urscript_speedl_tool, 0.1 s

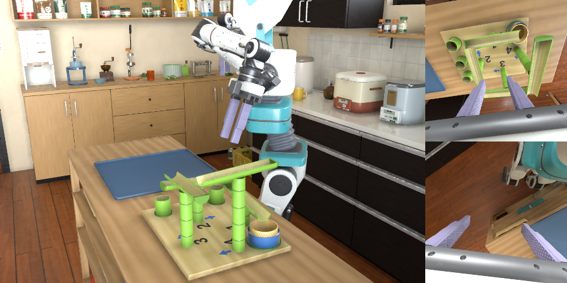R 61 282 2172, 0 100 0, -23 0 -97, 128. L 47 343 1177, -31 94 -15, 43 0 -90, 53. Base. Camera 656, 0 29 96, 100 1 0

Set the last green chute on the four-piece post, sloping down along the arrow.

halt
